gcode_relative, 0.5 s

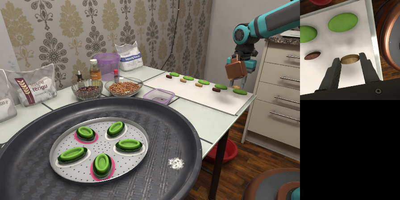R 429 -255 73, 0 0 -100, -97 23 0, 37. Camera 343 678 449, 45 -76 -46, -87 -50 -2

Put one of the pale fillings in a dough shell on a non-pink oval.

G91 G1 X44.5 Y102.3 Z17.5 A0.0 B0.0 C7.8 S34.1
